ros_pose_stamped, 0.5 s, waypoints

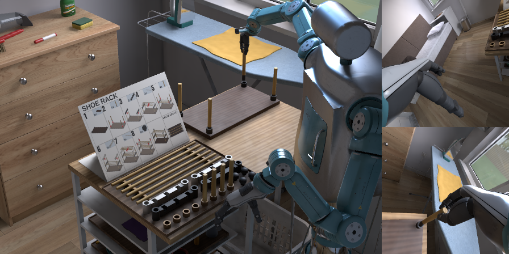R 119 -881 204, 0 0 -100, -2 -100 0, 7, tips 16 36 124, 24 61 125, 6 56 125. L 444 310 234, 0 0 -100, -100 0 0, 96, tips 15 12 123, 21 -106 124, 4 -106 125. Base. Camera 811 1601 1362, -15 -84 -52, -98 17 0
right_pose: {position: {x: 0.1190, y: -0.8806, z: 0.2045}, orientation: {x: 1.000, y: -0.008, z: 0.002, w: 0.001}}
right_gripper: {position: 0.0072}
right_thumb: {thumb_x: 0.0160, thumb_y: 0.0361, thumb_z: 0.1243}
right_index: {index_x: 0.0236, index_y: 0.0608, index_z: 0.1253}
right_middle: {middle_x: 0.0061, middle_y: 0.0557, middle_z: 0.1249}
left_pose: {position: {x: 0.4435, y: 0.3105, z: 0.2339}, orientation: {x: -0.707, y: 0.707, z: 0.000, w: 0.000}}
left_gripper: {position: 0.0960}
left_thumb: {thumb_x: 0.0152, thumb_y: 0.0120, thumb_z: 0.1231}
left_index: {index_x: 0.0212, index_y: -0.1057, index_z: 0.1242}
left_middle: {middle_x: 0.0041, middle_y: -0.1062, middle_z: 0.1253}
base: {forward: 0.0000, left: 0.0000, turn_left: 0.000}

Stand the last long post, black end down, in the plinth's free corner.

right_pose: {position: {x: 0.1150, y: -0.8787, z: 0.1989}, orientation: {x: 1.000, y: -0.008, z: 0.003, w: 0.007}}
right_gripper: {position: 0.0000}
right_thumb: {thumb_x: 0.0165, thumb_y: 0.0449, thumb_z: 0.1214}
right_index: {index_x: 0.0225, index_y: 0.0542, index_z: 0.1231}
right_middle: {middle_x: 0.0066, middle_y: 0.0528, middle_z: 0.1237}
left_pose: {position: {x: 0.4434, y: 0.3106, z: 0.2336}, orientation: {x: -0.707, y: 0.707, z: 0.000, w: 0.000}}
base: {forward: 0.0001, left: 0.0001, turn_left: 0.000}
